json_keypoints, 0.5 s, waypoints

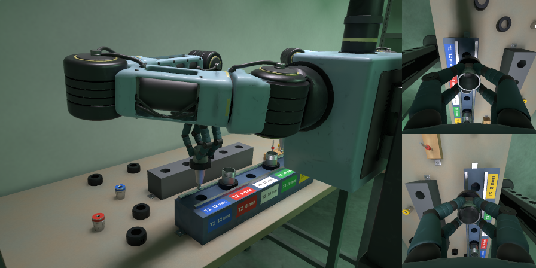R 357 -260 214, 1 0 -100, -100 0 -1, 11, tips 20 -13 128, 19 14 129, -19 14 129, -19 -14 130. L 340 147 210, 1 0 -100, 100 0 1, 12, tips 20 14 129, 19 -14 129, -19 -14 129, -19 14 130. Base. Camera -198 625 490, 71 -63 -31, -66 -75 2
{"right": {"points": [355.9, -260.2, 334.1, 372.8, -260.1, 214.3, 341.5, -260.2, 214.0], "thumb": [20.1, -13.1, 128.4], "index": [18.6, 14.3, 129.4], "middle": [-18.6, 13.8, 129.4], "ring": [-18.6, -14.4, 129.5]}, "left": {"points": [338.4, 146.4, 330.1, 355.7, 146.7, 210.3, 323.9, 146.6, 209.9], "thumb": [19.7, 13.7, 128.7], "index": [18.6, -14.3, 129.4], "middle": [-18.6, -13.9, 129.3], "ring": [-18.6, 14.4, 129.7]}, "base": [0.0, 0.0, 0.000]}

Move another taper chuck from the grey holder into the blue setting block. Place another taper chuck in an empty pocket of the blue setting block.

{"right": {"points": [335.5, -272.4, 330.3, 345.4, -272.6, 210.3, 325.4, -272.7, 210.3], "thumb": [17.3, 11.9, 114.3], "index": [19.6, -25.6, 98.5], "middle": [-17.6, -25.3, 99.4], "ring": [-17.6, 26.6, 98.5]}, "left": {"points": [332.3, 147.9, 328.8, 342.7, 148.3, 208.8, 322.7, 148.2, 208.8], "thumb": [17.8, -12.1, 113.8], "index": [18.6, 25.5, 99.5], "middle": [-18.6, 24.8, 100.4], "ring": [-18.6, -26.3, 97.9]}}
